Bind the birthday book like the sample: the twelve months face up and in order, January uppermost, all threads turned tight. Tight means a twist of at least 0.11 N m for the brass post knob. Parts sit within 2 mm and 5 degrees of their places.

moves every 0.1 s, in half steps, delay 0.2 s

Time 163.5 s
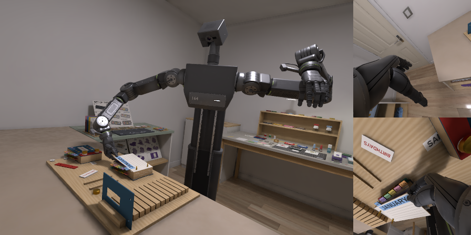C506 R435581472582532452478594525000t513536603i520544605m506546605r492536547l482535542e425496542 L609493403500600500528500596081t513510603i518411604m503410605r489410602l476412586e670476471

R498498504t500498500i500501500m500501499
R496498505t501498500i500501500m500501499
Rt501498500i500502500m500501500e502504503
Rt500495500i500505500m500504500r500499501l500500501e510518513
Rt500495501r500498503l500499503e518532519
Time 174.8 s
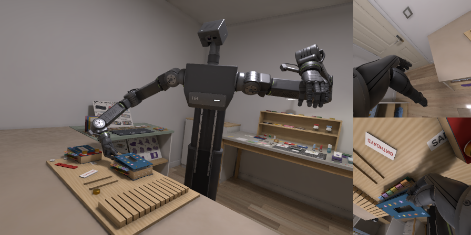C506 R434580472585515450491599513000t512535604i520543605m506544605r492536547l482535542e432509546 L609493403500600500528500596081t513510603i518411604m503410605r489410602l476412586e670476471

R499502498500488500500
R500502500500494500500
R500502503500502500500
hold
hold
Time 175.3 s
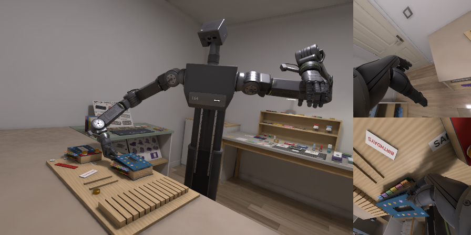C506 R434581471588515454490599513000t512535604i520543605m506544605r492536547l482535542e432510544 L609493403500600500528500596081t513510603i518411604m503410605r489410602l476412586e670476471

hold
hold
Rt508539471i493477486r500501500
hold
hold
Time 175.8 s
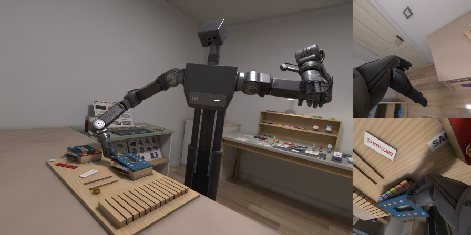C506 R434581472587515452490599513000t512535604i520543605m506544605r492536547l482535542e432510544 L609493403500600500528500596081t513510603i518411604m503410605r489410602l476412586e670476471

R504498502
hold
hold
hold
hold
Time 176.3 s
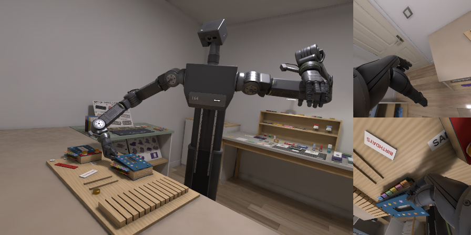C506 R434581472587515452490599513000t513535604i520543605m506544605r492536547l482535542e432510545 L609493403500600500528500596081t513510603i518411604m503410605r489410602l476412586e670476471

R501498502505500506500
R503496500511500514500
R503496500519500521500
R503494500522500526500
R500494500522500526500
R500494500518500524500t506531481i494482490m498483489
R501496502512500516500t502512496i498494498m499494497e483468491
